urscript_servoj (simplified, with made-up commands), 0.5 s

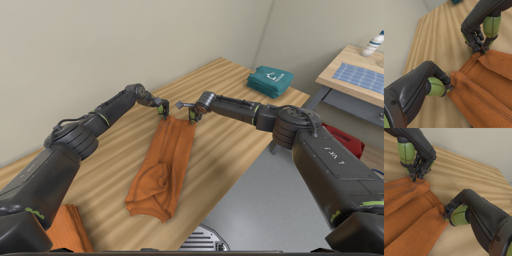R joints 74 11 -96 59 59 -46 54, 624 3 17, -9 13 -99, 98 18 -6, 0, tips 15 37 125, 19 53 126, 4 52 126, -13 47 122, -27 49 109. L joints 65 20 -67 42 83 -52 -18, 651 139 17, -15 -10 -98, -83 55 7, 0, tips 14 -40 125, 19 -51 126, 4 -50 126, -13 -47 122, -27 -49 110. Torso joints 426. Base. Head 0 50. Camera 100 1 590, 64 0 -77, 0 -100 0
right: servoj([1.2954, 0.1920, -1.6708, 1.0328, 1.0317, -0.7982, 0.9392])
right: rq_move(254)
right: set_thumb([0.015, 0.037, 0.125])
right: set_index([0.019, 0.053, 0.126])
right: set_middle([0.004, 0.052, 0.126])
right: set_ring([-0.013, 0.047, 0.122])
right: set_little([-0.027, 0.049, 0.109])
left: servoj([1.1415, 0.3442, -1.1692, 0.7402, 1.4485, -0.9141, -0.3057])
left: rq_move(255)
left: set_thumb([0.014, -0.040, 0.125])
left: set_index([0.019, -0.051, 0.126])
left: set_middle([0.004, -0.050, 0.126])
left: set_ring([-0.013, -0.047, 0.122])
left: set_little([-0.027, -0.049, 0.110])
set_torso([0.426])
set_base([0.000, 0.000, 0.0000])
set_head([0.0003, 0.8735])

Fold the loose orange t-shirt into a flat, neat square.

right: servoj([1.3163, 0.2079, -1.6609, 1.0704, 1.0335, -0.8282, 0.9480])
right: rq_move(255)
right: set_thumb([0.018, 0.062, 0.115])
right: set_index([0.019, 0.038, 0.120])
right: set_middle([0.004, 0.046, 0.122])
right: set_ring([-0.013, 0.048, 0.121])
right: set_little([-0.028, 0.049, 0.109])
left: servoj([1.1553, 0.3675, -1.1702, 0.7874, 1.4368, -0.9364, -0.2700])
left: set_thumb([0.018, -0.063, 0.115])
left: set_index([0.020, -0.038, 0.120])
left: set_middle([0.005, -0.044, 0.122])
left: set_little([-0.028, -0.050, 0.109])
set_head([0.0017, 0.8733])
